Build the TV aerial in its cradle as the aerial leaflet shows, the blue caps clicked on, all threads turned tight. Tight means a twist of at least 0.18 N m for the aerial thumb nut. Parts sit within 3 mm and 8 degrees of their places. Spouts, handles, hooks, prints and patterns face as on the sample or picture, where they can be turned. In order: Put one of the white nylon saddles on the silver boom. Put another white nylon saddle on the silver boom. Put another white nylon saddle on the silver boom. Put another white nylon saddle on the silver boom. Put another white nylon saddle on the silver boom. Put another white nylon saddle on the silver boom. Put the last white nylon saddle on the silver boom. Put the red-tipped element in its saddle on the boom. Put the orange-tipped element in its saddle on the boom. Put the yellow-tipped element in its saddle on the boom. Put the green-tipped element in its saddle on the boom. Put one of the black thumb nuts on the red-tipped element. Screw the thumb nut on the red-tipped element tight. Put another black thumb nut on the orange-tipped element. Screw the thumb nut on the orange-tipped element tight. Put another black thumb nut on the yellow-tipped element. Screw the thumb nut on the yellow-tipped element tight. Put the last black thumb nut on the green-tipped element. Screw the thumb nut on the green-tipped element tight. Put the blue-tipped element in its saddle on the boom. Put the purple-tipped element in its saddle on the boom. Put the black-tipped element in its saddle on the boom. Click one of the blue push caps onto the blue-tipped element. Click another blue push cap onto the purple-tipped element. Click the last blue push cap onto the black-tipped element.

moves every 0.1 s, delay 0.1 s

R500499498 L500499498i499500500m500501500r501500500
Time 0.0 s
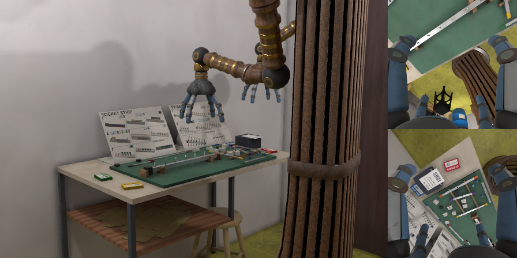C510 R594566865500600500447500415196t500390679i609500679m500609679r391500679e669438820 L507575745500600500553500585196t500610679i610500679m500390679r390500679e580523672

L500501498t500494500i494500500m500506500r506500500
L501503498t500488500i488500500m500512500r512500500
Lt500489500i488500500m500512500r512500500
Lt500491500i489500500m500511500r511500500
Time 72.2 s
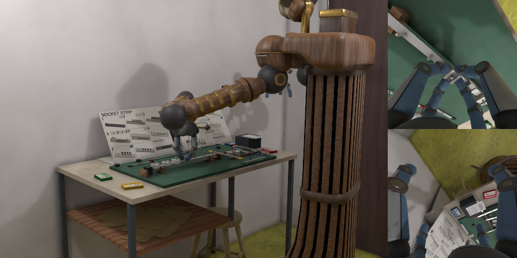C510 R626566939500600500446500416196t500390679i609500679m500609679r391500679e709480877 L488627767500600500568500426026t500522678i521501677m500476678r479500678e480563663

Lt500501500i501500500m500499500r499500500
Lt500501500i501500500m500499500r499500500
Lt500502500i502500500m500498500r498500500
Lt500502500i502500500m500498500r498500500
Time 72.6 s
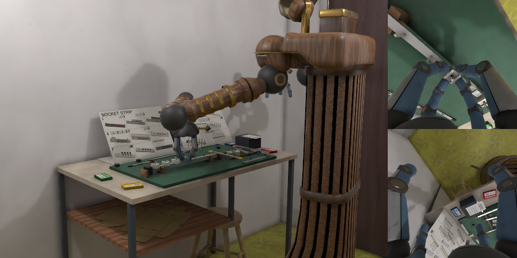C510 R626566939500600500446500416196t500390679i609500679m500609679r391500679e709480877 L489628768500600500568500426030t500524678i523501678m500474678r477500678e480564664

Lt500506500i506500500m500494500r493500500
Li506500500m500495500r493500500
Lt500504500i506499500
Lt500502500i504499501r497500501
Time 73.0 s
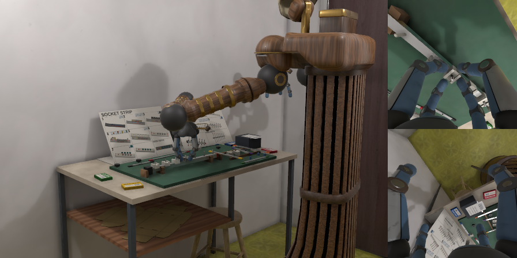C510 R626566939500600500446500416196t500390679i609500679m500609679r391500679e709480877 L489628768500600500568500426040t500529678i528501678m500470678r472500678e480564664

Lr498500501
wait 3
L500497499
L500489499i502500501r498500500e496491502
L500480500t500498500i498500500m500502500r502500500
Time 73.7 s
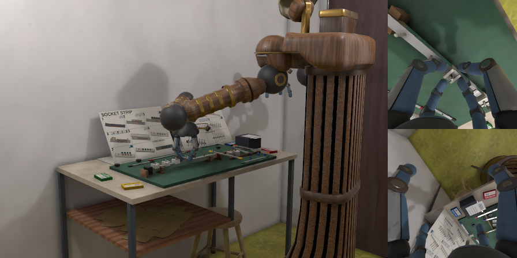C510 R626566939500600500446500416196t500390679i609500679m500609679r391500679e709480877 L489628768500600500568500426043t500531678i531500679m500469678r469500679e480564664

L502470507t500498499i495500498m500504498r505500498
L504464518t500490496i484500493m500515493r517500493
L506471533t500499500i497500499m500502499r503500499
L507482545t500493497i490500495m500510496r510500495e488488552
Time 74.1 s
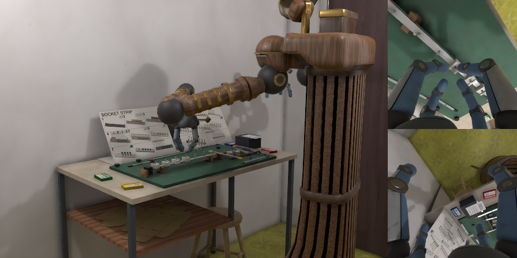C510 R626566939500600500446500416196t500390679i609500679m500609679r391500679e709480877 L489616772500600500568501426034t500528677i526500676m500474676r475500676e477557669

L509491550t500504503i508500504m500493505r492500504e491491557
L510495551m500494504e495495556
L510497551i508500504e498495554
L509498551
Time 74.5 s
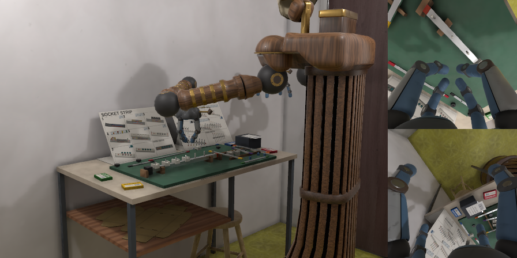C510 R626567940500600500446500416196t500390679i609500679m500609679r391500679e709480877 L492611793500600499568499426034t500527678i526500677m500474678r474500677e472553692

L509499551t500501500
L509500551m500499500
L509500551e510495553
L509500551e512493551
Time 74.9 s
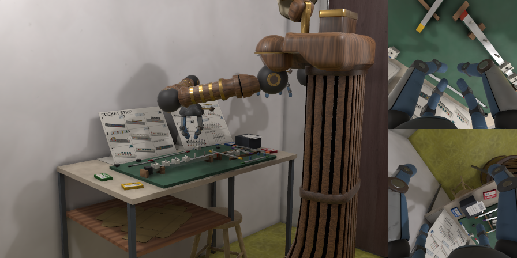C510 R626566939500600500446500416196t500390679i609500679m500609679r391500679e709480877 L496610817500600499568499426038t500529679i529500678m500471679r471500679e474552716

L509501551e515494551
L509502551e518495550
L508503551e521495550
L508504550e524496549
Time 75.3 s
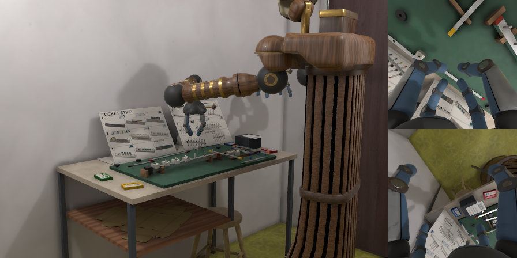C510 R626566939500600500446500416196t500390679i609500679m500609679r391500679e709480877 L500611840500600499568499426039t500529679i529500678m500471679r471500679e480549738

L508507546e525498544
L507508539
L504508527
L502507517
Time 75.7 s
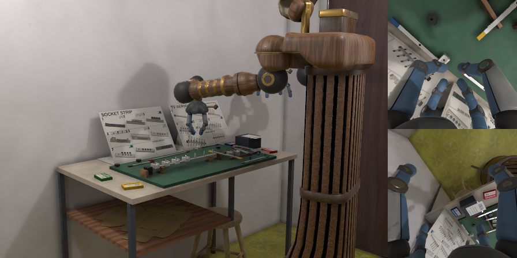C510 R626566940500600500446500416196t500390679i609500679m500609679r391500679e709479877 L503613859500600499568499426039t500529679i529500678m500471679r471500679e490547758

L500504507
L500501501
hold
L500500498
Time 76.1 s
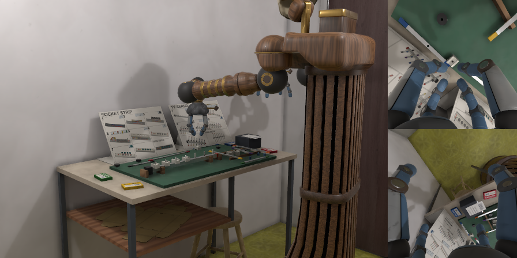C510 R626566939500600500446500416196t500390679i609500679m500609679r391500679e709479877 L503616867500600500568500426039t500529679i529500678m500471679r471500679e493548762

hold
hold
L500508498
L500519497
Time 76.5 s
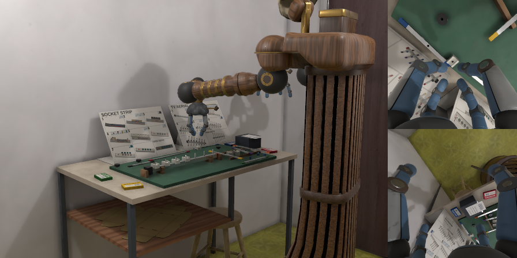C510 R626566939500600500446500416196t500390679i609500679m500609679r391500679e709479877 L503616867500600500568500426039t500529679i529500678m500471679r471500679e493548762

L500527498500499500500e505512503
L500529499500498500500e506512503
L501527498
L501522498
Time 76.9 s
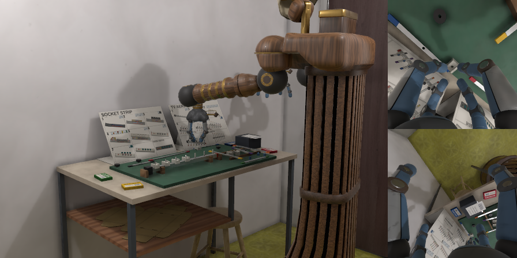C510 R626566939500600500446500416196t500390679i609500679m500609679r391500679e709480877 L503627866500600500569500427039t500529679i529500678m500471679r471500679e494553762

L501515498
L501510499t500497500i498500500m500503500r502500500
L500505499t500491500i492500500m500508500r508500500
L500502499t500491500i491500500m500509500r509500500
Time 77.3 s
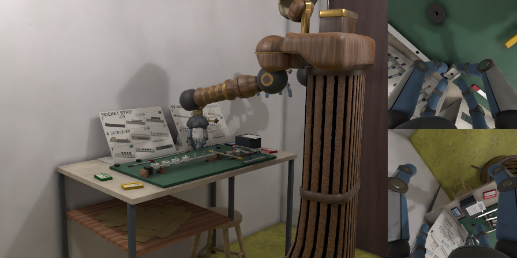C510 R626566939500600500446500416196t500390679i609500679m500609679r391500679e709479877 L503635866500600500569500428038t500529679i529500679m500471679r471500679e496557762

Lt500496498i494500497m500506497r506500497
Lt500493495i490500494m500512493r510500494
Lt500488493i485500491m500518490r515500491
Li486500493r514500493
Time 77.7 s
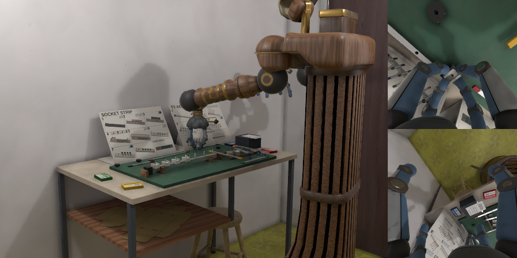C510 R626566939500600500446500416196t500390679i609500679m500609679r391500679e709479877 L503636866500600500569500428028t500523678i522500678m500476678r478500677e496558762

L501497498t500489494r513500493
L501488498
L500477497i487500493
L500465491e492483496
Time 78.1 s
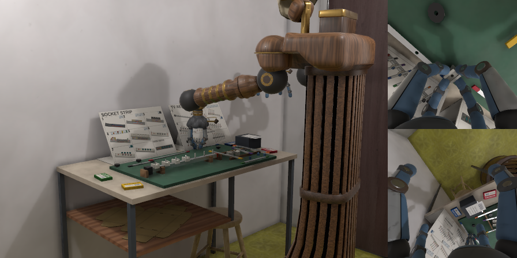C510 R626566939500600500446500416196t500390679i609500679m500609679r391500679e709479877 L503634866500600500569500428027t500523678i521500677m500477678r479500677e495557762

L499457482e486481488
L498461468e480485477
L498470456e476491465
L497479448e476498459
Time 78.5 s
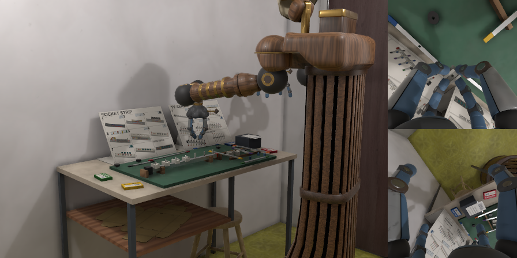C510 R626566940500600500446500416196t500390679i609500679m500609679r391500679e709479877 L503620861499600500569501428027t500523678i522500677m500477678r479500677e488550755

L497487445e479503458
L497494444e482507456
L497498444e484506454
L498500443e486506453
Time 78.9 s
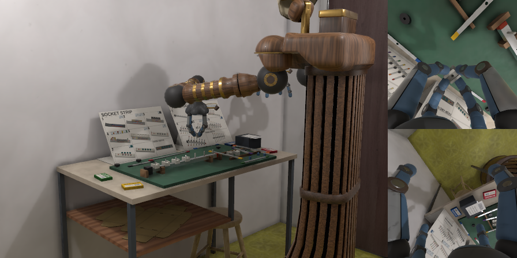C510 R626566939500600500446500416196t500390679i609500679m500609679r391500679e709480877 L502612836499600501569501428027t500523678i521500677m500477678r479500677e478550734

L498500443e489507453
L497501443e492508453
L497502444499501499500m501517491r512500494e494507451
L497504443e497507450
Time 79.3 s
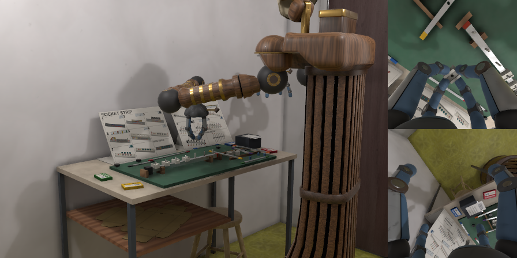C510 R626566939500600500446500416196t500390679i609500679m500609679r391500679e709480877 L501612812499600501569501428026t500523678i522500677m500477678r479500677e473553711

L497505444e499506448
L498507449
L499509455
L499509467
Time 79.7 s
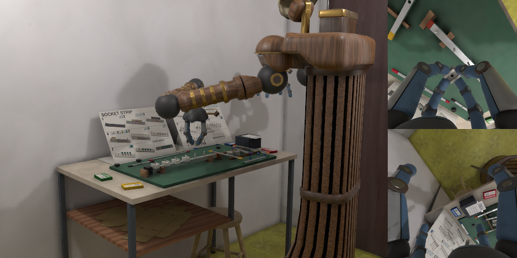C510 R626566939500600500446500416196t500390679i609500679m500609679r391500679e709480877 L500614789499600501568501427026t500523678i521500677m500477678r479500677e473556688

L499508478
L500505489
L500501496
hold
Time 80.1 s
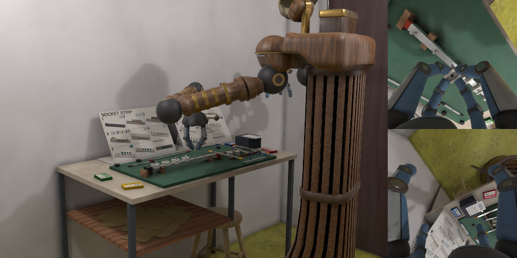C510 R626566939500600500446500416196t500390679i609500679m500609679r391500679e709480877 L500617779500600501568500427026t500523678i521500677m500477678r479500677e475559678

hold
hold
L500502498
L500504499t500489494i488501494
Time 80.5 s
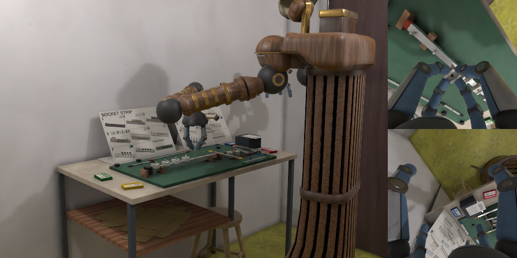C510 R626566939500600500446500416196t500390679i609500679m500609679r391500679e709480877 L500617778500600500568500427026t500523678i522500677m500477678r479500677e475559678

L500505499500499500500
L501505499
L501505499
L500505498
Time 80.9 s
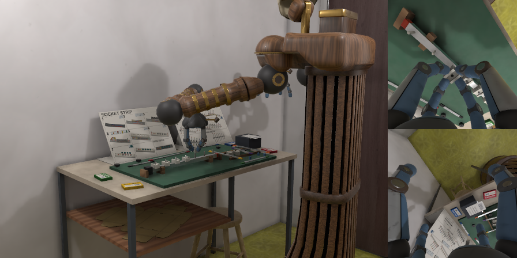C510 R626566939500600500446500416196t500390679i609500679m500609679r391500679e709480877 L500620779500600500569500428026t500523678i522500677m500477678r479500677e476560678

L500505498
L500505499r511500495
L500505499
L500505499e500500500
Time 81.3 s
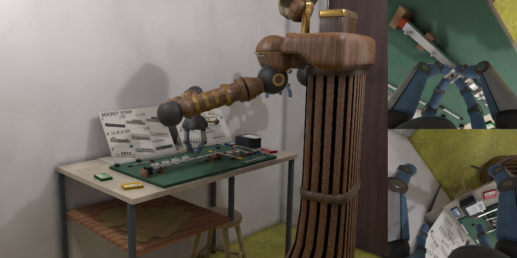C510 R626566939500600500446500416196t500390679i609500679m500609679r391500679e709480877 L500622778500600500569500428026t500523678i522500677m500477678r479500677e476562678

L501505499
L501505498
L500505498
L500505499
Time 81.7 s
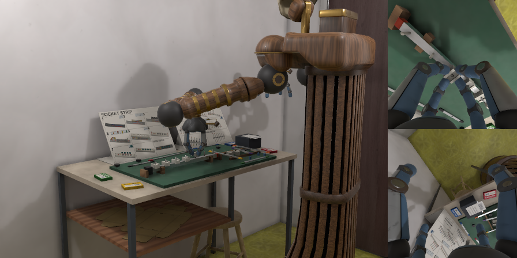C510 R626566939500600500446500416196t500390679i609500679m500609679r391500679e709480877 L500625778500600500569500428026t500523678i522500677m500477678r479500678e476562677

L500505499
L501505499
L501505498t500490495i490500495m501515492r509500495
L500503498t500496498i496500498m500506497r504500498
